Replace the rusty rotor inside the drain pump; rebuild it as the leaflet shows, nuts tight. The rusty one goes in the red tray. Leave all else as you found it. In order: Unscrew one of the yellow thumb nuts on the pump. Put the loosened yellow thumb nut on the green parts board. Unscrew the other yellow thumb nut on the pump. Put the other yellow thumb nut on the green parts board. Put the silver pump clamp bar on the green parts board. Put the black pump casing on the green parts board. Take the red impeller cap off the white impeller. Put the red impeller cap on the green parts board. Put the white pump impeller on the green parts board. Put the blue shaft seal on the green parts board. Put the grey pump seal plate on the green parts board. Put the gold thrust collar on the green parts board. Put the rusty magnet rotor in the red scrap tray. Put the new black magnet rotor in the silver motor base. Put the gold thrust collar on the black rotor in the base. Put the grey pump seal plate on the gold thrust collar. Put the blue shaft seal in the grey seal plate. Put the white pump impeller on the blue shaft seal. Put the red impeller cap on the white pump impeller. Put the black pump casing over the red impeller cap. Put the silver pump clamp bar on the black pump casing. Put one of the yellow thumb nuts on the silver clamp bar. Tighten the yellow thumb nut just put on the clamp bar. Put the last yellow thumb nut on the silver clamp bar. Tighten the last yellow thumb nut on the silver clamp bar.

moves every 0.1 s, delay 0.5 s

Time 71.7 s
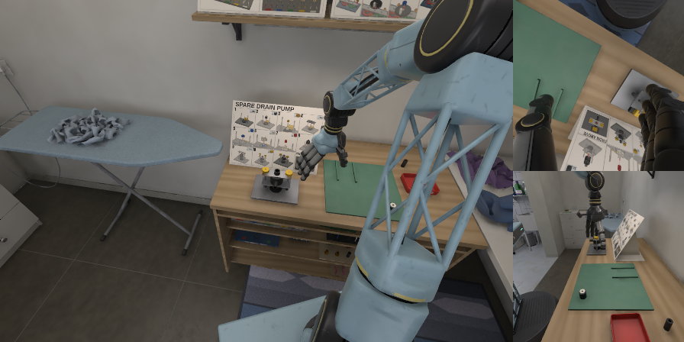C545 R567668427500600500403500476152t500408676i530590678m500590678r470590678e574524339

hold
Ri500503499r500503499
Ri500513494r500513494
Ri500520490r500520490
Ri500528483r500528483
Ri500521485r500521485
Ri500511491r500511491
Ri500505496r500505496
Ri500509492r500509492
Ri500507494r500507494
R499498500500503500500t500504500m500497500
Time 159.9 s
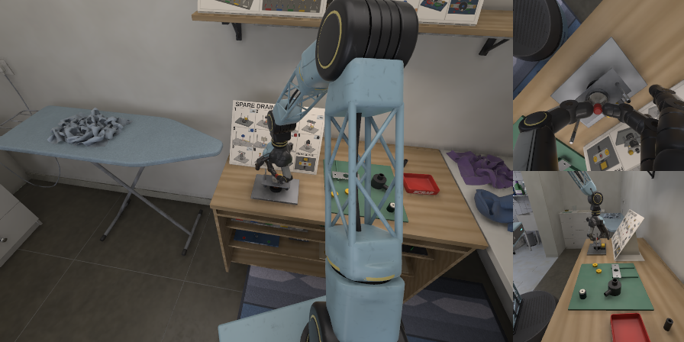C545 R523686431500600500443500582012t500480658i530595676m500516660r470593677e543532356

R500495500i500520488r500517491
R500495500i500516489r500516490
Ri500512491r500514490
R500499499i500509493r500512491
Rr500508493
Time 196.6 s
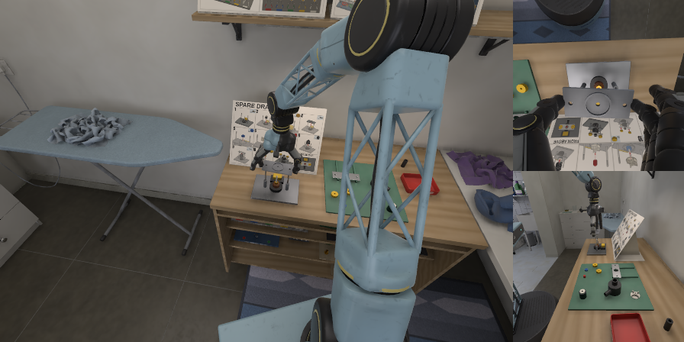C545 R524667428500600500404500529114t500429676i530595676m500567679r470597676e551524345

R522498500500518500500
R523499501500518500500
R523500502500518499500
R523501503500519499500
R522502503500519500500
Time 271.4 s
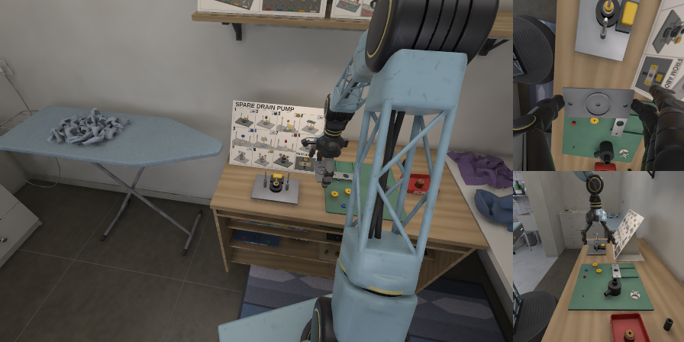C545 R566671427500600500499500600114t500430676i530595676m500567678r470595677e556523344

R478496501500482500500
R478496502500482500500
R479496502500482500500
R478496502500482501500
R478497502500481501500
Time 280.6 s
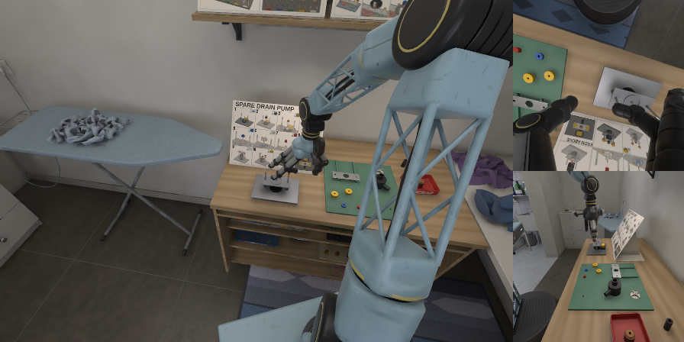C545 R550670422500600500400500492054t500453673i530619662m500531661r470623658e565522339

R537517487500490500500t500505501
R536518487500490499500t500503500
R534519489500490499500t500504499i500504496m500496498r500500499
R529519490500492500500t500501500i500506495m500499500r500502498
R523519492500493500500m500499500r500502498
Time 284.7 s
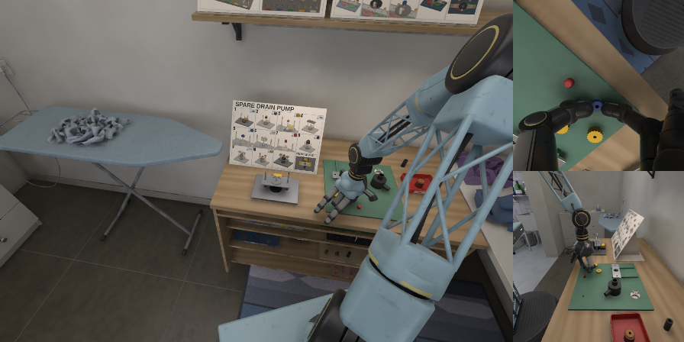C545 R593703407500600500413500450011t500480658i530619662m500514660r470619662e595536345

R499492500i500496502r500495503
R500497500i500495503r500495503
hold
R500500500
hold
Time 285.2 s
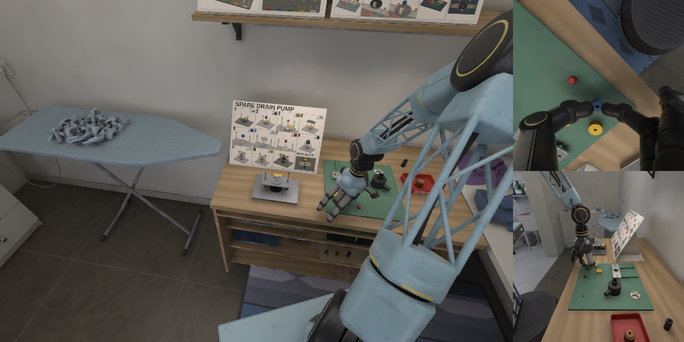C545 R593698407500600500413500450011t500480658i530607670m500514661r470606670e594534342

R499498498500501500500
R498496494500502500500
R492492490500505500500
R485487488500509500500
R476482490500513500500
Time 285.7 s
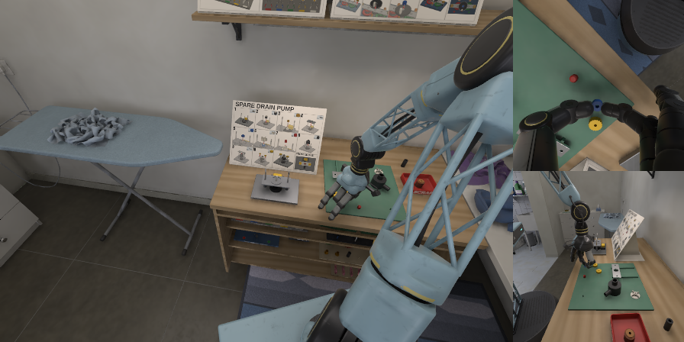C545 R592696407500600500413500450011t500480658i530601673m500514661r470601674e594533340

R467479494500516500500
R462479500499518500500
R460480505499519500500
R461481508500519500500
R462482510500519501500
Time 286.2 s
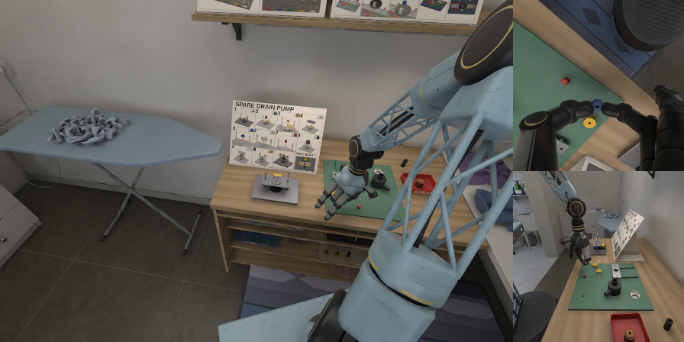C545 R588692403500600500409500459011t500480658i530601674m500514661r470601674e590529337

R462483511500519501500
R462483513500519500500
R461484513499519500500
R462485514499519501500
R463486516500519501500
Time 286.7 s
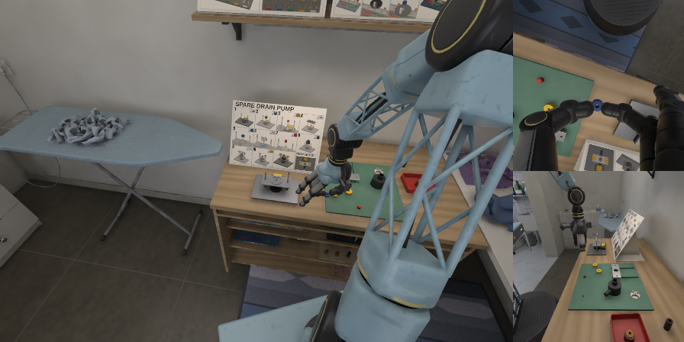C545 R568681404501600500400501492011t500480658i530601674m500514661r470601674e574521334

R462486516500519500500
R462488518500518500500
R462490521500518500500
R465495524500518500500
R469501528500518500500
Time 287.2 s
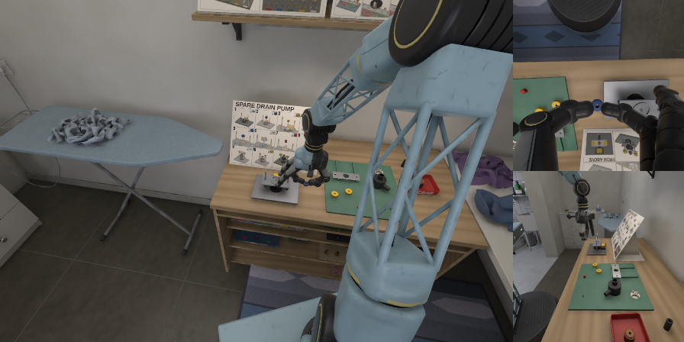C545 R547672411500600500404500529011t500480658i530601674m500514661r470601674e561518334

R478508528500515500500
R489512523500511500500
R497517515501506500500
R500523506501502501500
R500523501
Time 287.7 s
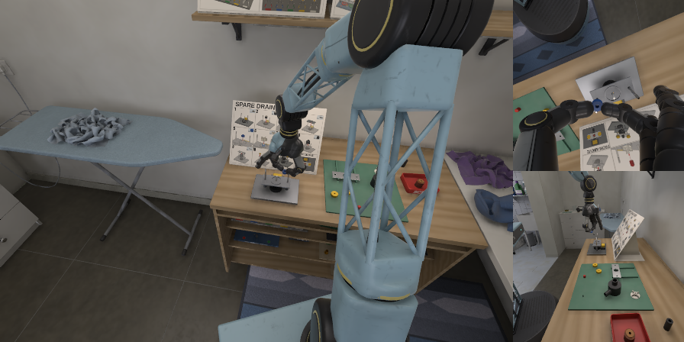C545 R527667423500600500420500559011t500480658i530601674m500514661r470601674e549520339

R500519499501500500500
R500512499
R500506500
hold
hold
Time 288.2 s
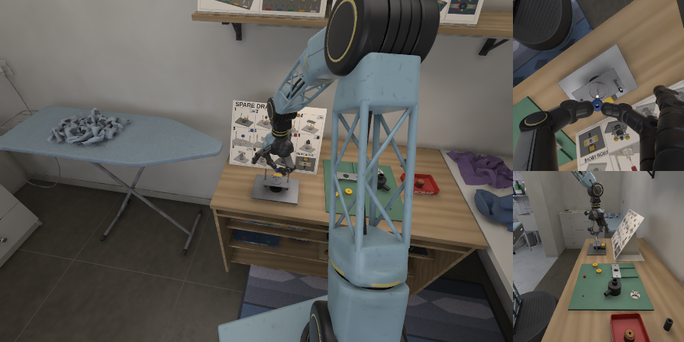C545 R523675431500600499429501571011t500480658i530601674m500514661r470601674e545527350

hold
R501501500
R501502500500501500500
R500503500t500503499i500499500m500493496r500499500
R499503500
R500503500
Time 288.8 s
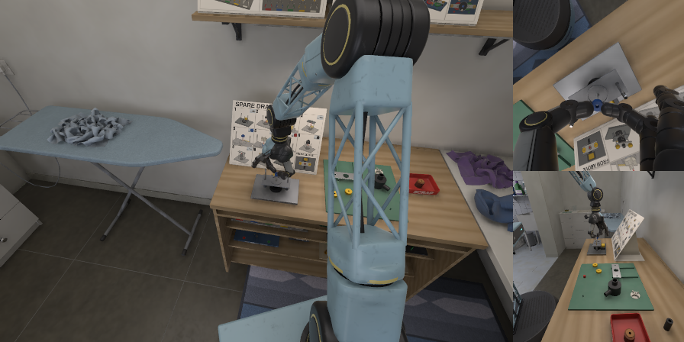C545 R523681431500600500429500571011t500480658i530601674m500514661r470601674e544529353

R500503500
R500503500
R500504500
hold
hold
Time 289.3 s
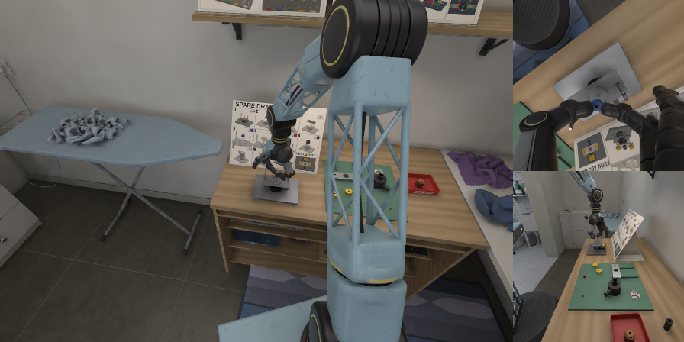C545 R523682431500600500430500571011t500480659i530600674m500514660r470600674e544530354

hold
R500505500
R500509500
R501512500
R501512499
R501510500
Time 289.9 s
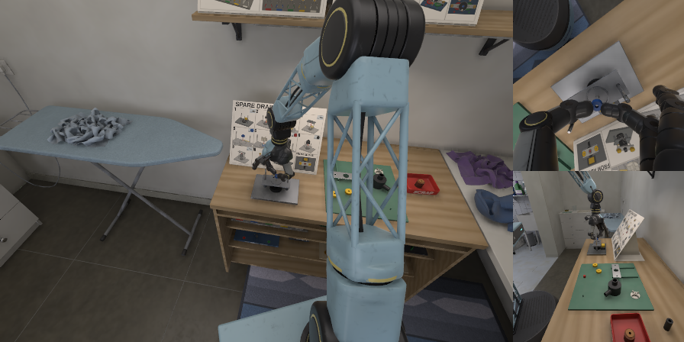C545 R523683431500600500430500571011t500480659i530600674m500513660r470600674e544530355

R501508500
hold
hold
R500501500
Rt500504498m500495498
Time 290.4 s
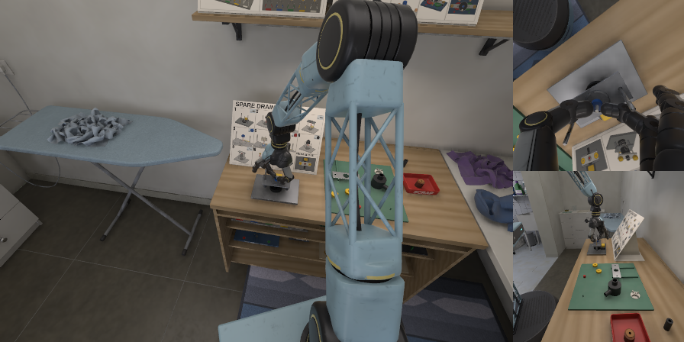C545 R523689431500600500430500571011t500480659i530600674m500514660r470600674e543533357

Rt500503498m500496498
R500499500t500501499m500499499
Rt500499500m500501500
R500499500
R500498500t500498500m500501500
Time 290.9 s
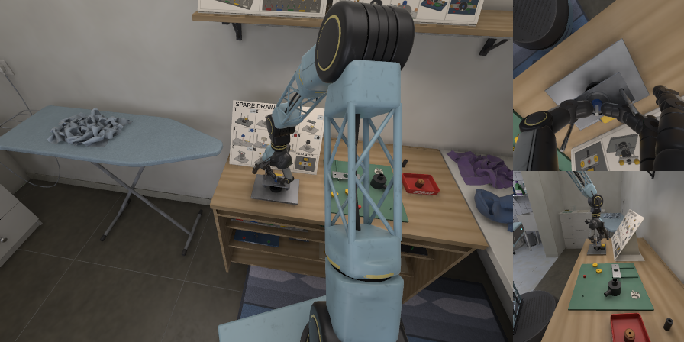C545 R523690431500600500430500571011t500480659i530600674m500514660r470600674e543534358

R500493500t500497500i500510494m500505500r500510494
R500486499t500494500i500516490m500508500r500516490
R500478500t500491500i500519488m500511500r500519488
R500471500t500490500i500514490m500512500r500514490
R501469500t500489501i500508493m500512500r500509493
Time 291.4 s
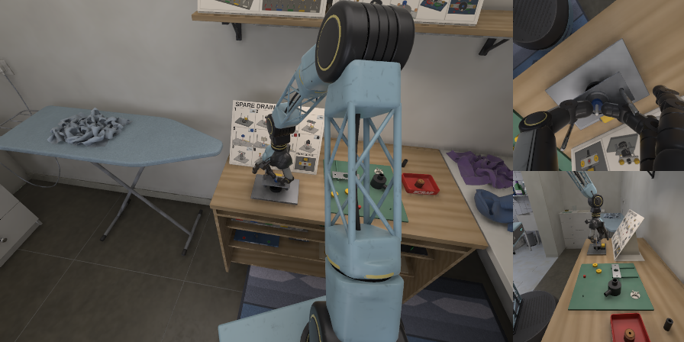C545 R523690431500600500430500571012t500479659i530600674m500514660r470600674e543534358

R504471500t500493499i500504497
R515480501499501500500i500505496r500505496
R527488501499502500500r500503497
R539495501500503500500e520497496
R547497501500504500500i500501499
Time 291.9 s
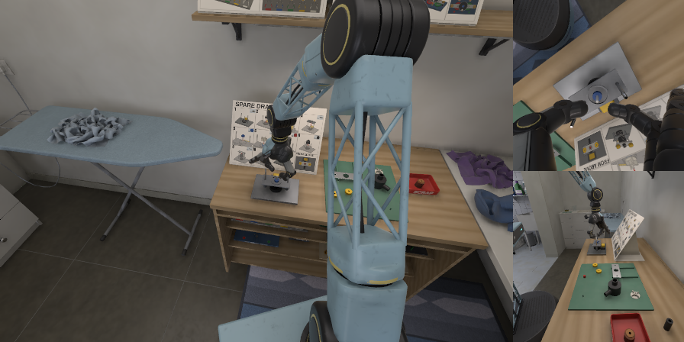C545 R523679431500600500430500571034t500470659i530621661m500527660r470621661e544529353

R551499501500505500500
R552501501500505500500i500502498
R552502501500505500500
R553503501500505500500
R553503501500505500500
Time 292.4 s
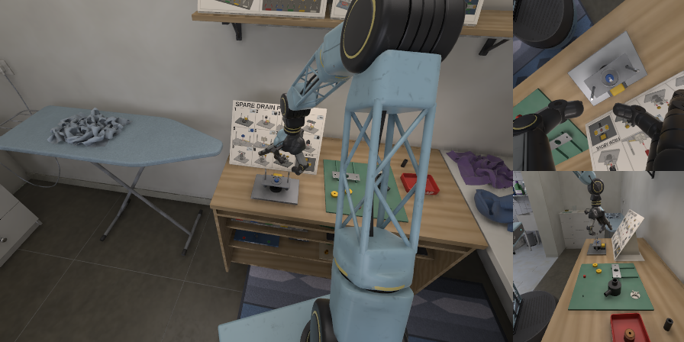C545 R536671431500600500432500573046t500464657i530623658m500533660r470624657e550525347

R552503501500505499500
R552504501500505499500
R552505501500505500500
R553505502500505500500
R552505503500506500500
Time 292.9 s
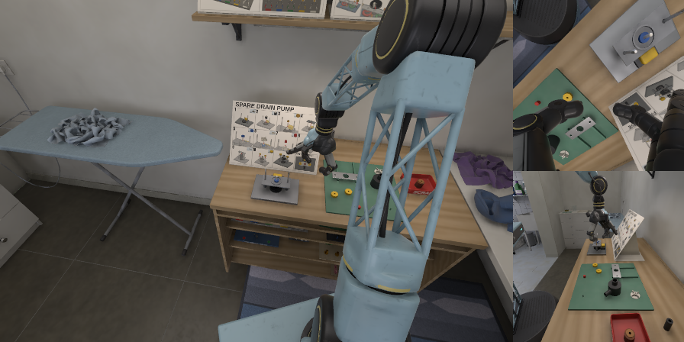C545 R564672432499600500439500579046t500464657i530623659m500533660r470625657e561525346

R551506505500506499500
R552507505500505499500
R551508507500505500500
R550509509501505500500
R549511512501505499500
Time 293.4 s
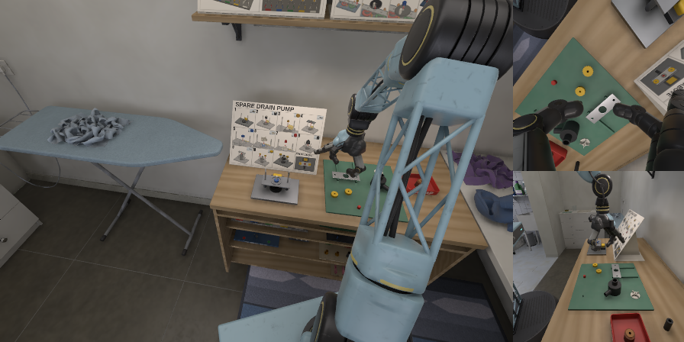C545 R592675433499600500447500585046t500464657i530623659m500533660r470625657e573529348

R548513515500505499500
R546516520500505499500
R542518523500505500500
R534519526501504500500
R526519527501503499500
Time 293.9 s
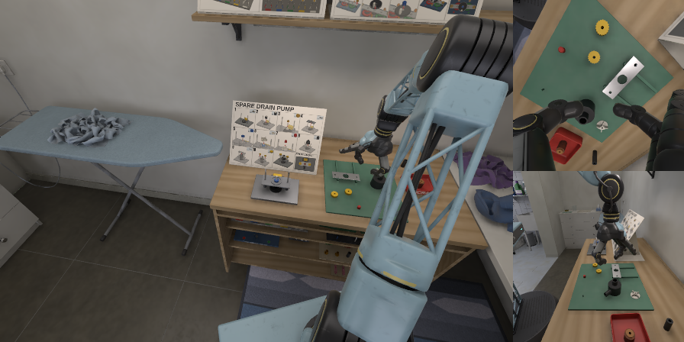C545 R620679437499600500455500590046t500464657i530623659m500533660r470625657e586537352

R517517525501502499500
R510514521501502499500
R505509514
R502505509
R500502504
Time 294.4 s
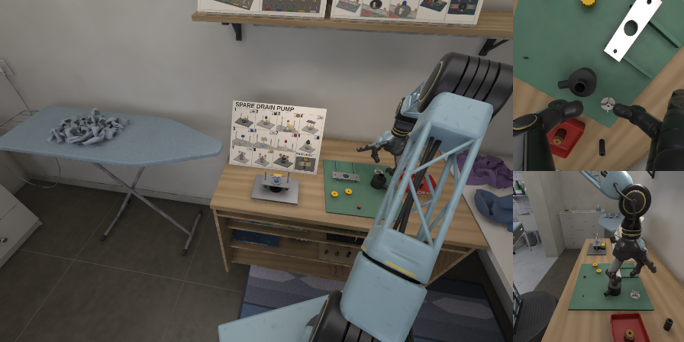C545 R641688449499600499463500593046t500464658i530623659m500533660r470625657e598554361

hold
hold
hold
hold
R500506500500501500500
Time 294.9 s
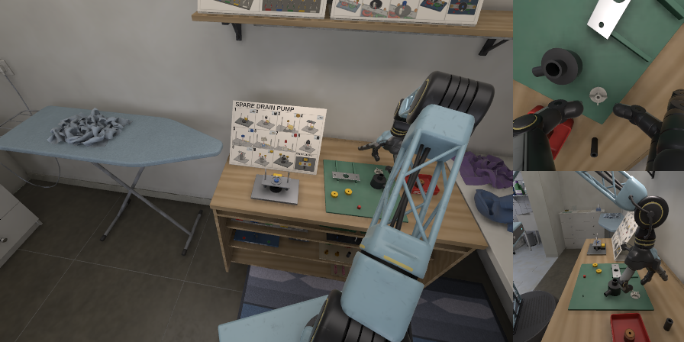C545 R646693457500600500465500594046t500464657i530623659m500533660r470625657e601566368

R501512500
R501517500500501500500
R500516500
R499513500
R500509501
R500505500
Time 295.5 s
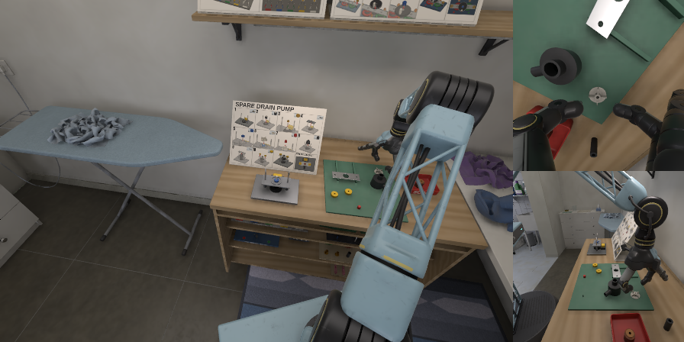C545 R646694457500600500466500594046t500464657i530623659m500533660r470625657e601566369

hold
hold
hold
Ri500502498m500498500
Rt500504500m500495500
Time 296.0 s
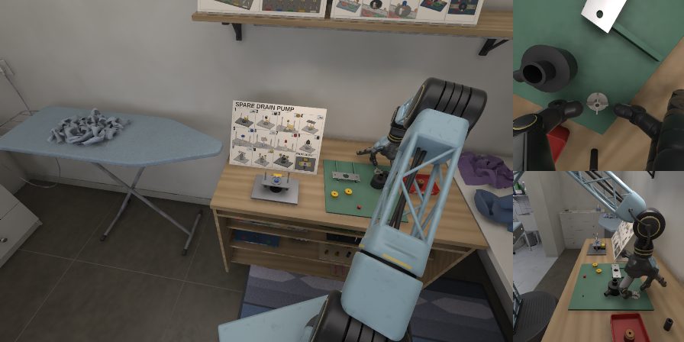C545 R646701457500600500467500594046t500464658i530623659m500533660r470625657e602570370

Rt500507500m500491500
Rt500510500m500489500
Rt500511500m500495500
Rm500495500
Rt500499499i500502498m500497499r500499501
Rt500499498i500499501m500493497r500493506
Ri500495504
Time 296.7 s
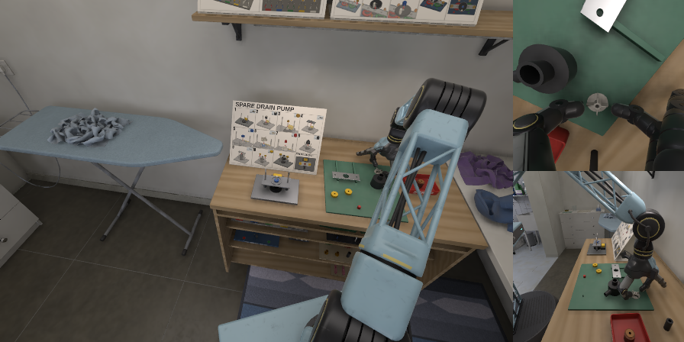C545 R646702457500600500467500594039t500467658i530622660m500529660r470625657e602570370

Rt500502498i500493505m500493497r500492506
Ri500493505m500494498r500492506
R500497500i500492505r500492506
R500493500i500492505r500492505
R500488500i500492505r500492505
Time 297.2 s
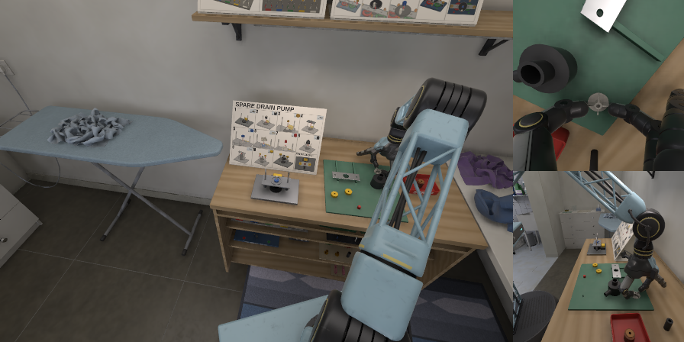C545 R646702457500600500467500594030t500471658i530621660m500524660r470623658e602570370

R500486500t500504499i500492505r500492505
R500487500i500493504r500492504
R500489500
R500494500
hold
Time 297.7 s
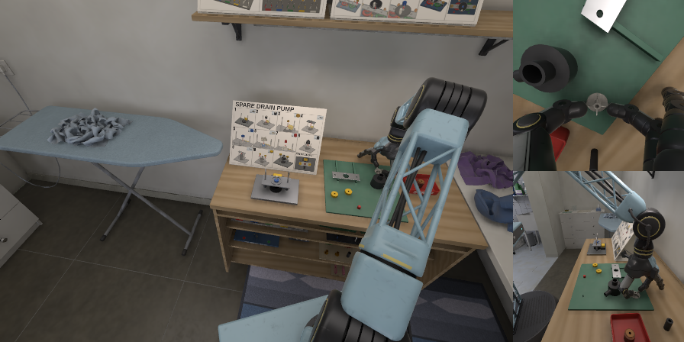C545 R646701457500600500467500594030t500470658i530610668m500523660r470611668e601570370

hold
R499496498
R498491495500501500500
R495485491500502500500
R491479488500502500500
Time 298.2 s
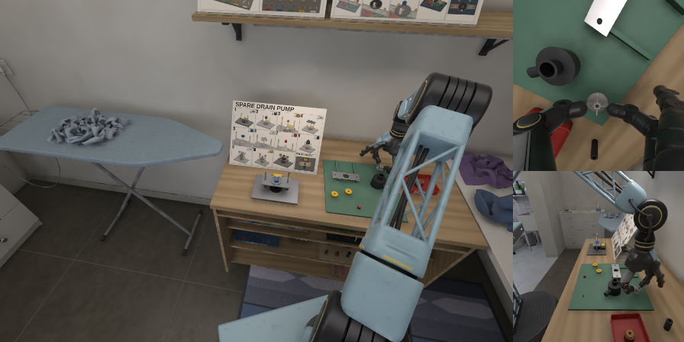C545 R646695457500600500467500594030t500470658i530601673m500523660r470600673e601567369

R481474485500503500500
R472472482500504500500
R463473481499505500500
R457476480499506500500
R452481482499506501500
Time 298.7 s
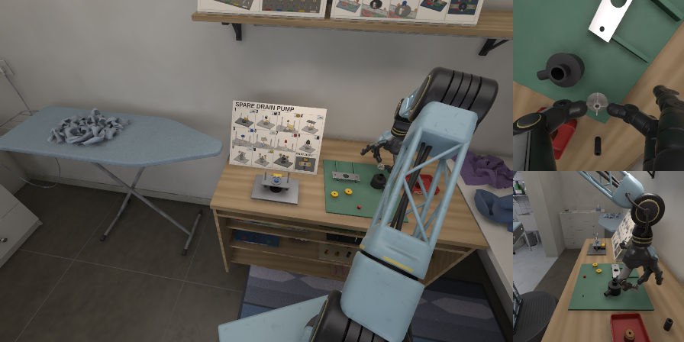C545 R644691454500600500468500595030t500470658i530601674m500523660r470600673e600563367

R450484483499506501500
R450487485499506500500
R449489486499506500500
R447491487499506501500
R448493487500507501500
